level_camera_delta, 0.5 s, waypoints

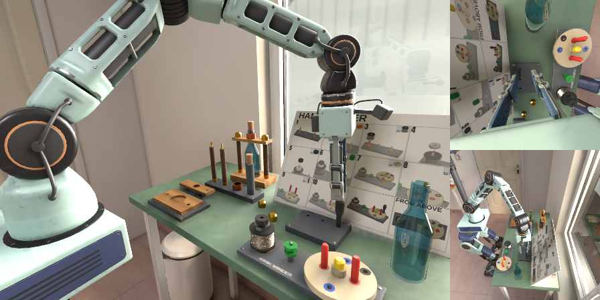R 237 247 508, 4 100 -3, -52 0 -86, 34. Base. Camera 1157, -2 27 96, 100 8 0

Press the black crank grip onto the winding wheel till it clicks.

R513509516504495505500
